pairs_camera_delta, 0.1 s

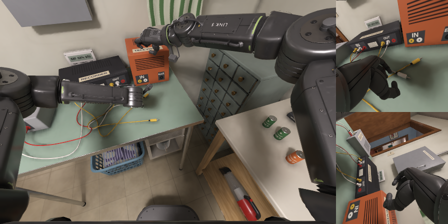R -91 -250 532, -35 10 93, -89 -33 -30, 13, tips 14 21 90, 14 58 91, 5 37 62, -8 34 55, -18 33 50. L -150 -41 657, 24 37 90, 79 46 -40, 13, tips 14 -22 90, 14 -58 92, 6 -36 62, -8 -33 56, -18 -33 50. Base. Head 0 50. Camera 528, 0 -64 -77

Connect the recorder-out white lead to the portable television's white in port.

R: position x=+0 y=+0 z=+0 grip=+1 thumb thumb_x=+0 thumb_y=+0 thumb_z=+0 index index_x=+0 index_y=+0 index_z=+0 middle middle_x=+0 middle_y=+0 middle_z=+0 ring ring_x=+0 ring_y=+0 ring_z=-1 little little_x=+0 little_y=+0 little_z=-1 | L: position x=+0 y=-11 z=+10 grip=+1 thumb thumb_x=+0 thumb_y=+0 thumb_z=+0 index index_x=+0 index_y=-1 index_z=+0 middle middle_x=+0 middle_y=+0 middle_z=-1 ring ring_x=+0 ring_y=+0 ring_z=+0 little little_x=+0 little_y=+0 little_z=-1 | base forward=+0 left=+0 turn_left=+0.0 | head pan=+0.1 tilt=+0.0
